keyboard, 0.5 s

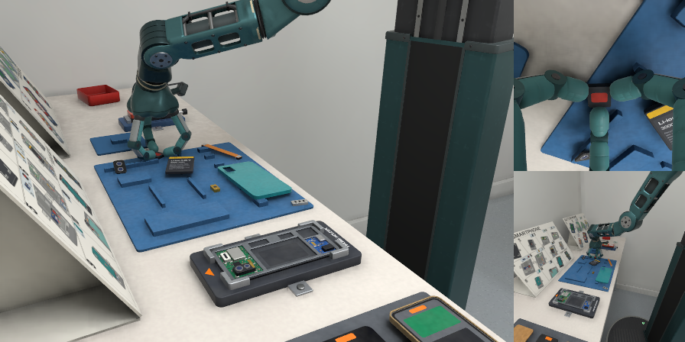R -201 364 908, 0 100 0, 50 0 -87, 22, tips 0 -20 137, 17 10 137, -16 9 136. Base. Camera 369, 0 40 92, 100 0 0

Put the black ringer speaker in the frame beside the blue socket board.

> d2 r14 s2 e3 x15 thumb 0 1 -1 index -1 -1 -2 middle 1 0 -1
